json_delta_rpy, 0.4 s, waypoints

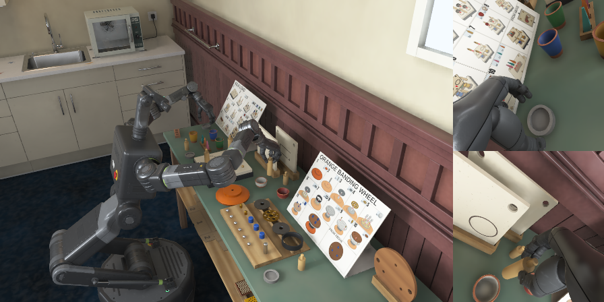R 641 -217 146, 0 0 -100, 100 -9 0, 17, tips 16 33 123, 24 65 125, 6 64 124, -10 43 56, -22 42 51. L 571 506 45, 0 0 -100, -57 82 0, 69, tips 15 -5 124, 24 -89 125, 6 -89 125, -10 -41 66, -22 -39 60. Base. Camera -83 -1591 1120, 30 81 -51, 93 -37 -4

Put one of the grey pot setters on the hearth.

{"right": {"position": {"x": -60.7, "y": 104.0, "z": 10.1}, "rotation": {"roll": 0.1, "pitch": 0.3, "yaw": 0.1}, "grip": 0.02, "thumb": {"thumb_x": 4.0, "thumb_y": 27.0, "thumb_z": -12.0}, "index": {"index_x": -2.5, "index_y": -15.1, "index_z": -5.0}, "middle": {"middle_x": 0.0, "middle_y": -13.0, "middle_z": -6.0}, "ring": {"ring_x": -0.1, "ring_y": 0.2, "ring_z": -0.2}, "little": {"little_x": 0.6, "little_y": -0.4, "little_z": 0.4}}, "left": {"position": {"x": 0.0, "y": 0.1, "z": 0.2}, "thumb": {"thumb_x": 0.1, "thumb_y": 0.6, "thumb_z": -0.1}, "index": {"index_x": 0.0, "index_y": -0.5, "index_z": -0.1}, "middle": {"middle_x": -0.1, "middle_y": 0.5, "middle_z": -0.1}, "ring": {"ring_x": 0.0, "ring_y": -0.1, "ring_z": 0.0}, "little": {"little_x": -0.1, "little_y": 0.0, "little_z": -0.2}}, "base": {"forward": 0.0, "left": -0.1, "turn_left": 0.0}}
